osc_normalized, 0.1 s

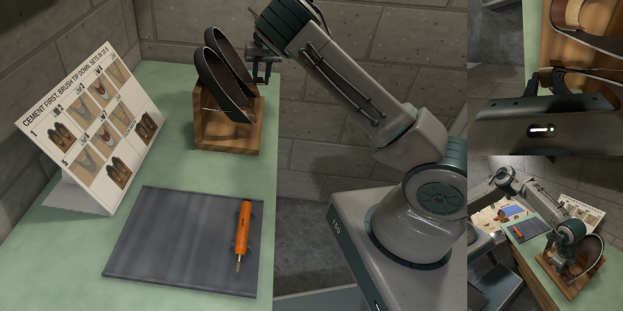R 217 -595 153, -1 1 -100, 99 -13 -1, 26. Camera 501 311 665, -17 -73 -66, -98 19 4

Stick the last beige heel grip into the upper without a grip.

[0.005, -0.048, -0.013, 0.002, 0.002, -0.066, 0.61]
